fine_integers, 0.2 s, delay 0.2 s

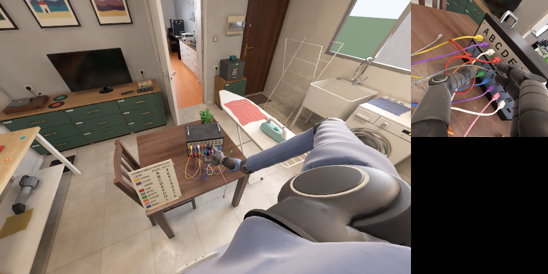R 728 -435 881, 89 19 -41, 38 -80 47, 42, tips 0 -18 176, 15 47 179, -15 46 178. Base. Camera 125 -54 1738, 61 -39 -69, -54 -84 0
72805,-43467,88070,23283,9101,15899,4188,0,-1764,17644,1517,4702,17856,-1517,4644,17816,0,0,0

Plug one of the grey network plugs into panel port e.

73526,-42804,87357,23279,9098,15898,4214,0,-1755,17625,1517,4708,17862,-1517,4731,17777,13,3,7
